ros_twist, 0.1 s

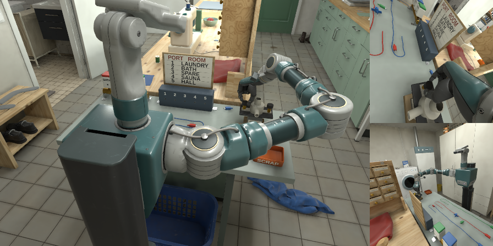R 595 -268 1008, 1 1 -100, 64 77 1, 16, tips 17 26 125, 15 68 125, 6 45 63, -10 42 56, -22 42 51. Base. Camera -380 -223 1558, 80 18 -58, 22 -97 0

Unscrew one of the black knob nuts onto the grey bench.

twist: {linear: {x: 0.000, y: 0.000, z: 0.000}, angular: {x: 0.01, y: 0.00, z: -0.17}}
gripper: {position: 0.015}
thumb: {thumb_x: 0.000, thumb_y: 0.000, thumb_z: 0.000}
index: {index_x: -0.002, index_y: -0.011, index_z: 0.000}
middle: {middle_x: 0.000, middle_y: 0.000, middle_z: 0.000}
ring: {ring_x: 0.000, ring_y: 0.000, ring_z: 0.000}
little: {little_x: 0.000, little_y: 0.000, little_z: 0.000}
cmd_vel: {linear: {x: 0.000, y: 0.000}, angular: {z: 0.00}}
